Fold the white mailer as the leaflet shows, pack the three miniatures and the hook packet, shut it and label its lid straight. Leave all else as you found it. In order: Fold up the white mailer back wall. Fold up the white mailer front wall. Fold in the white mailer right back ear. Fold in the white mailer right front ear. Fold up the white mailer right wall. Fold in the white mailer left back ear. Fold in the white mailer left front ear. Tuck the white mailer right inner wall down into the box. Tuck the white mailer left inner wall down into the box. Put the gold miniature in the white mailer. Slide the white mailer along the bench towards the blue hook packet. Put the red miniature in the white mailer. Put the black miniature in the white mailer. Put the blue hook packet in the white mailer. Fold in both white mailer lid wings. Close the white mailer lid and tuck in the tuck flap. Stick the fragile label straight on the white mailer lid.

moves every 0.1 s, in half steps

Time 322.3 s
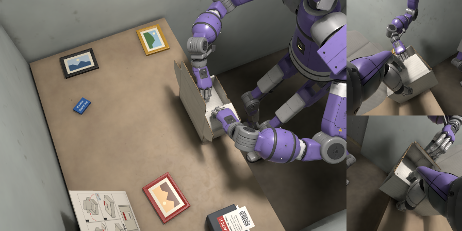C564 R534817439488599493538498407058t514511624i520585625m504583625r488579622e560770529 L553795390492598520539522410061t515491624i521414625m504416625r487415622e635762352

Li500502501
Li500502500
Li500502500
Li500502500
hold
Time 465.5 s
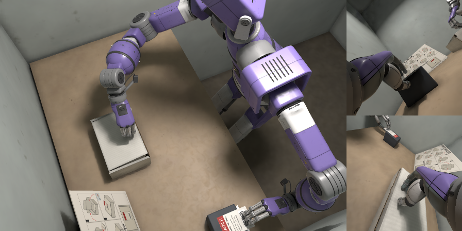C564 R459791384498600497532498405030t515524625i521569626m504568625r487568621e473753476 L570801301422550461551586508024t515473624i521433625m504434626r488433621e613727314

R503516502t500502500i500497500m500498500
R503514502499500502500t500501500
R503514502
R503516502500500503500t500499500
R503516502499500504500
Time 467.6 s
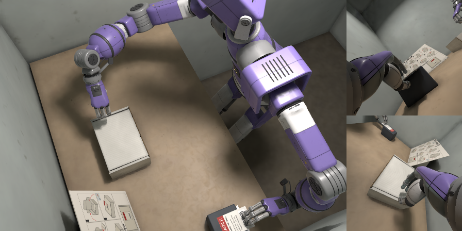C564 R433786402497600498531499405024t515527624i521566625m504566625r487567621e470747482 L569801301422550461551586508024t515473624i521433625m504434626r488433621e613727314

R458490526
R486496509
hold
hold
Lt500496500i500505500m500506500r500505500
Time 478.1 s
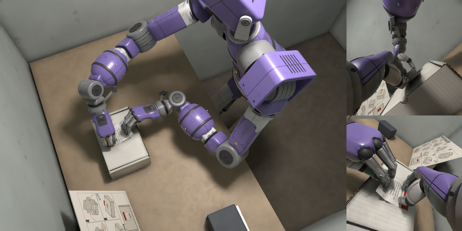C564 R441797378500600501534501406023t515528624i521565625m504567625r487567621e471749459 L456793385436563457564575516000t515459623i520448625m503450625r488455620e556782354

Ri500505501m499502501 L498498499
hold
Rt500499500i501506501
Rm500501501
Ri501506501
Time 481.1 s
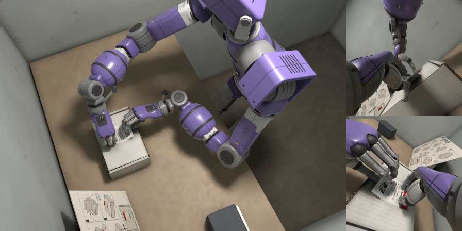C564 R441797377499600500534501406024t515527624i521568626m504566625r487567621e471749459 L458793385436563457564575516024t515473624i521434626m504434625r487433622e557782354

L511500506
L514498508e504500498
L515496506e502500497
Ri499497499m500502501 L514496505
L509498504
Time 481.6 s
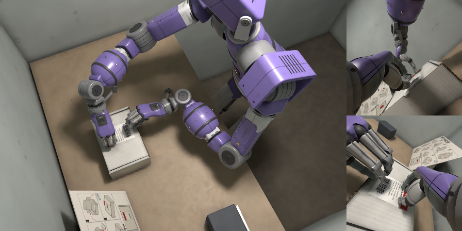C564 R441797377499600500534500406025t515527624i521567626m505566625r487567621e471749459 L462793387436563457564575516024t515473624i521434626m504434625r487433622e559783354

Rm499503501
Ri500499500
Ri500501500
hold
Ri501502500
hold
Ri501501501 L497502500
Rt500500501
hold
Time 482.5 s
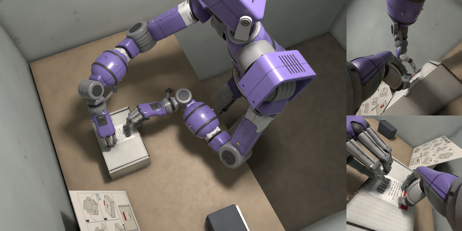C564 R441797377499600501534501406024t515527624i521566625m504566625r487567621e471749459 L462792387436563457564575516024t515473624i521434626m504434625r487433622e559783354

Ri500501500
hold
L514494495
Rt500499500 L542476487
L560466473504504498500
Ri500499500 L557470450510512497500e557470423
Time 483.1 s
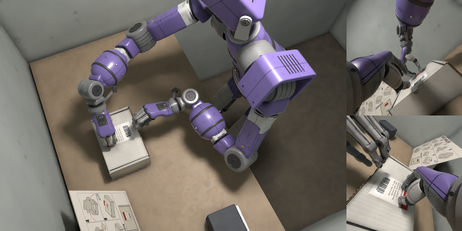C564 R441797377499600501534501406024t515528625i521567625m504567625r487567621e471749459 L469789386436564458564575516024t515473624i521434626m504434625r487433622e565782349

L547478433514520495500e564446401
Ri499499500 L540482423518524493500e569424390
Rt500499500 L535486419519526492500e574406393
L534488418520526493500e576392402
R499504504 L535486416516524492500e576380417
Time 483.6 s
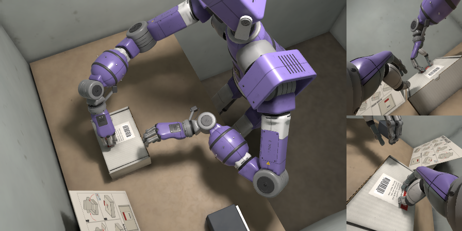C564 R441797377499600501534501406024t515527625i521566625m504566625r487567621e471749459 L482783365434573484572568512024t515473624i521434626m504434625r487433622e584760321

R499490504 L537484413509520492500e572376436
R511484508 L537484413503516490500
R540486520m500499500 L540486413501514488500
R551498523m500498499 L542484414500514490500
R529510514 L540484415500514490500
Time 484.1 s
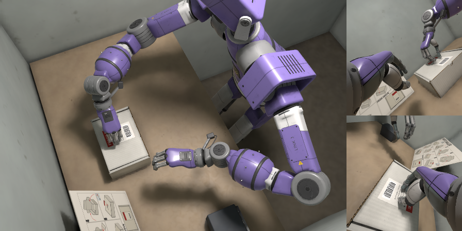C564 R447795380499600502534502406025t515527625i520566625m504568626r487567621e471751466 L491780344439579497579561504024t515473624i521434626m504434625r487433622e602727310

R508516503 L531488431502512491500
R500518500 L516496462
R500516500
hold
R499502502i501501500
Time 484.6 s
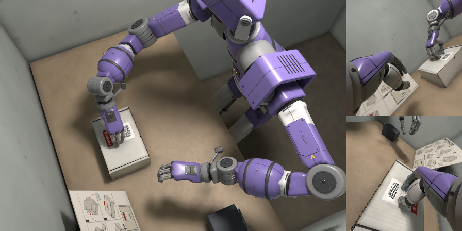C564 R449797381499600501534501406024t515527625i520565625m504566625r487567621e472752467 L497778333442582501582558498024t515473624i521434626m504434625r487433622e606717310

R499488502 L500502500
R514480508i501501500
R543484519
R552500524e505508544
R531510515
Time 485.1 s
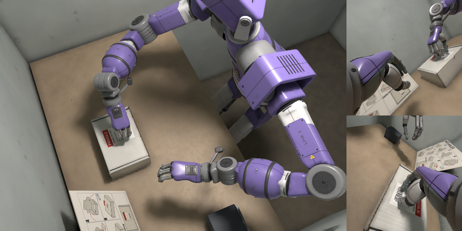C564 R456795385499600502534502406025t515527625i522566625m504566625r487567621e473753473 L497778333442582501582558498024t515473624i521434626m504434625r487433622e606717310

R508518503i499500500
R500520497
R501514498
R502508501
hold
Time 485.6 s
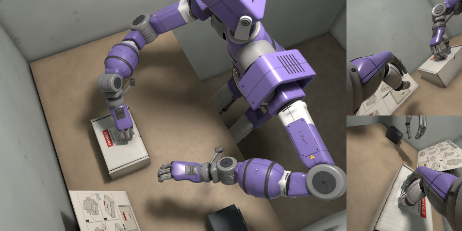C564 R457798385499600501534501406024t515527625i521566625m504566625r487567621e473754474 L497778333442582501582558498024t515473624i521434626m504434625r487433622e606717310

hold
R500490503i501501501
R497472510m501501501
R488462533499502502500 L500498500
R480466560497506500500
R473470580496508499500
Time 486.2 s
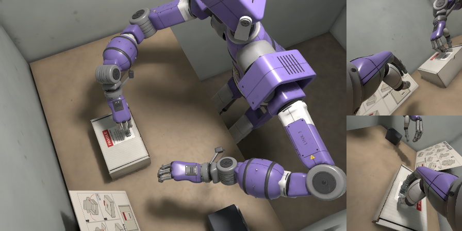C564 R455791392499600501532501405025t515527625i521567626m505567626r487567621e473752481 L497778333442582501582558499024t515473624i521434626m504434625r487433622e606717310

R469474592496508499500
R468478596497508500500
R470478595497508500500
R470478595497508500500
R470476595497508500500
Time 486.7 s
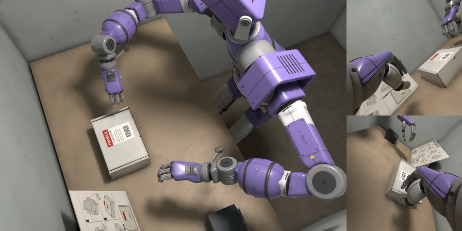C564 R447784418498600497524497403025t515527625i521567626m505567626r487567621e477747504 L497778333442582501582558498024t515473624i521434626m504434625r487433622e606717310

R469476592496508502500e525466571
R469478592496510502500e527464567
R468478596497510500500e529464561
R472480589497508500500e527468550
R483486552
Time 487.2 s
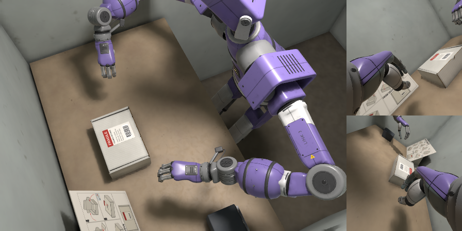C564 R439778441496600493516494402025t515527625i521567626m505567626r487567621e485737521 L497778333442582501582558498024t515473624i521434626m504434625r487433622e606717310

R495496516
R499502502501500498500
R498502499
hold
hold
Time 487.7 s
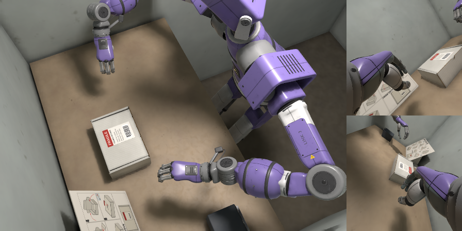C564 R438777445496600493515494401025t515527625i521567626m505567626r487567621e485737522 L497778333442582501582558499024t515473624i521434626m504434625r487433622e606717310

hold
hold
hold
hold
hold
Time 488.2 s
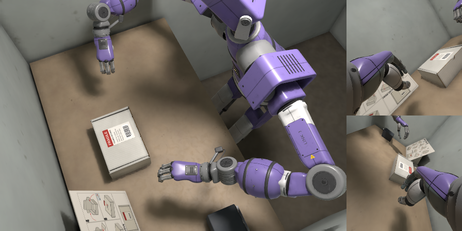C564 R438777445496600493515494401025t515527625i521567626m505567626r487567621e485737522 L497778333442582501582558498024t515473624i521434626m504434625r487433622e606717310

hold
hold
hold
hold
hold
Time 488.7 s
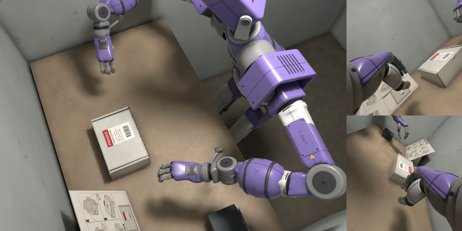C564 R438777445496600493515494401025t515527625i521567626m505567626r487567621e485737522 L497778333442582501582558498024t515473624i521434626m504434625r487433622e606717310

done
